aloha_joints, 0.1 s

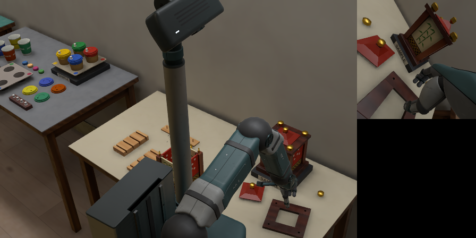R joints -86 66 87 -8 -16, 98 624 71, 17 -2 -99, -16 99 -5, 51, tips 15 14 124, 24 80 125, 6 80 126. Torso joints 753. Base. Camera 509 -573 1361, -49 64 -59, 82 57 -7
[-1.502, 1.146, 1.524, -0.147, -0.287, 0.53, 0.015, 0.014, 0.124, 0.024, 0.080, 0.125, 0.006, 0.080, 0.126, 0.753, 0.000, 0.000, 0.000]

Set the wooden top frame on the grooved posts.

[-1.505, 1.234, 1.444, -0.205, -0.306, 0.52, 0.015, 0.014, 0.125, 0.024, 0.079, 0.126, 0.006, 0.080, 0.126, 0.753, 0.000, 0.000, 0.000]
